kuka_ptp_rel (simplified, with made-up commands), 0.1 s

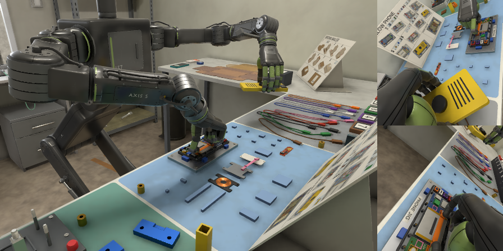R joints 88 45 -99 96 110 -49 -37, 475 -107 24, -3 0 -100, 20 98 0, 31, tips 16 15 107, 17 78 108, 7 44 65, -10 41 59, -22 41 53. L joints 89 56 -78 89 106 -68 -26, 527 230 144, -3 -1 -100, -53 85 0, 67, tips 15 -7 124, 21 -90 125, 4 -90 125, -12 -90 121, -27 -85 109. Torso joints 326. Base. Camera 784 -699 388, -48 78 -40, 85 52 1

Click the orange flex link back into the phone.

R: GRIP(31.2)
R: SET_thumb({thumb_x -0.9, thumb_y 1.0, thumb_z -0.2})
R: SET_middle({middle_x 0.0, middle_y -1.2, middle_z 8.3})
R: SET_ring({ring_x 0.5, ring_y -0.5, ring_z 6.5})
R: SET_little({little_x -0.7, little_y -1.7, little_z 5.6})
L: GRIP(52.3)
